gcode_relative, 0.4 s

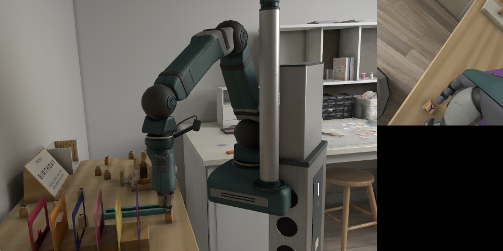R 93 448 880, 32 -46 -83, -42 72 -56, 19, tips 15 23 125, 15 71 125, 6 44 74. Base. Camera -362 1054 1204, 53 -83 -19, -85 -53 -4

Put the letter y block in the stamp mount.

G91 G1 X0.2 Y0.4 Z-25.2 A-0.1 B-0.2 C1.5 S19.2
